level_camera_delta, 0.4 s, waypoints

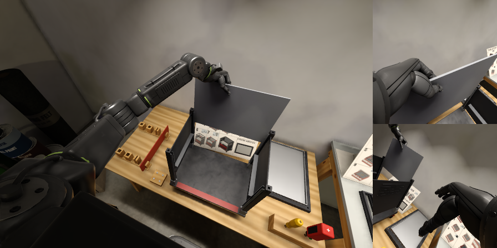R 524 457 69, -16 85 49, 7 -49 87, 81, tips 13 -10 103, 18 89 104, 3 90 105, -11 90 102, -24 88 86. L 174 385 515, 56 78 -29, -49 3 -87, 0, tips 13 -26 104, 17 -37 104, 4 -37 102, -10 -37 102, -23 -40 92. Base. Head 24 49. Camera 960, 0 75 66, 100 0 0

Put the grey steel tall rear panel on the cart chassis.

R500500500500500500500t500500500i500500500m500500500r500500500l500500500 L500572500500500499500t504458474i495529477m501511492r500500501l500500500 B500500500 E500500
